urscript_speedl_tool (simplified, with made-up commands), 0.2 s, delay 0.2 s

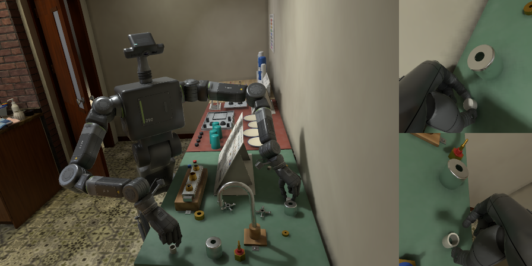R -177 696 767, 0 100 0, 84 0 -55, 21, tips 15 22 124, 15 73 126, 6 44 74, -10 40 66, -22 39 59. L 305 731 999, 0 100 0, -67 0 75, 6, tips 15 -31 124, 16 -61 125, 6 -44 71, -10 -40 63, -21 -39 57. Base. Camera 747, -4 36 93, 99 11 0

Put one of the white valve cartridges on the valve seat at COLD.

right: speedl(in_tool([0.000, 0.000, 0.000, 0.00, 0.00, 0.00]), a=5)
right: rq_move(198)
right: set_thumb([0.000, 0.000, 0.000])
right: set_index([0.000, 0.000, 0.000])
right: set_middle([0.000, 0.000, 0.000])
right: set_ring([0.000, 0.000, 0.000])
right: set_little([0.000, 0.000, 0.000])
left: speedl(in_tool([0.005, -0.002, -0.049, 0.00, 0.00, 0.00]), a=5)
left: rq_move(255)
left: set_thumb([0.000, 0.000, 0.000])
left: set_index([0.000, 0.000, 0.000])
left: set_middle([0.000, -0.001, -0.009])
left: set_ring([0.000, 0.000, -0.006])
left: set_little([-0.002, 0.001, -0.007])
set_base([0.000, 0.000, 0.00])
